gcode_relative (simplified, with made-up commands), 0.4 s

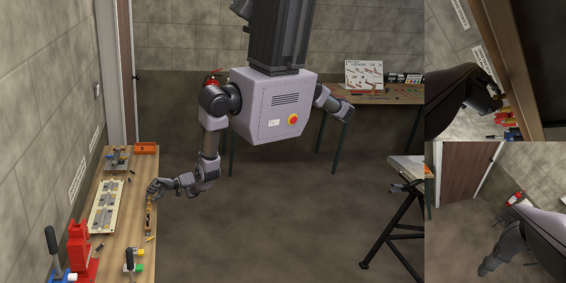R 454 -396 1216, 0 0 -100, 100 0 0, 96, tips 15 -12 123, 26 105 124, 5 106 125, -16 106 122, -40 102 103. L 288 405 896, -64 75 -17, -70 -66 -29, 4, tips 15 -33 124, 21 -58 126, 5 -45 67, -12 -42 59, -27 -39 54. Base. Camera -965 788 1892, 77 -43 -46, -46 -88 5

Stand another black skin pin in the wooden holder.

T2 G91 G1 X13.3 Y-14.1 Z12.8 A0.0 B0.0 C0.0 S11.2
T2 M100 (thumb) -0.1 5.8 0.5
T2 M100 (index) 1.2 -6.8 0.3
T2 M100 (middle) 0.0 1.2 2.9
T2 M100 (ring) 0.0 0.5 3.3
T2 M100 (little) 0.3 0.4 1.9
